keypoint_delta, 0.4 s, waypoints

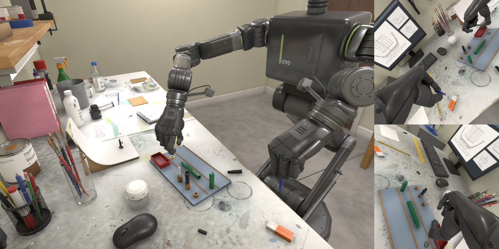R -53 421 600, 0 100 0, -32 0 -95, 17, tips 17 24 106, 18 68 107, 7 43 74, -10 40 66, -21 39 60. L 193 349 387, 0 100 0, 97 0 25, 0, tips 15 -35 125, 16 -53 126, 7 -44 68, -10 -41 61, -22 -40 55. Base. Camera 511, -2 48 88, 100 4 0

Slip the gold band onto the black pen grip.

R483519544483500498518501504t500501500i500497500m499500500r500501499l500501499 L500500500t501493498i501505499m500500500r500500500l500500500 B500500500
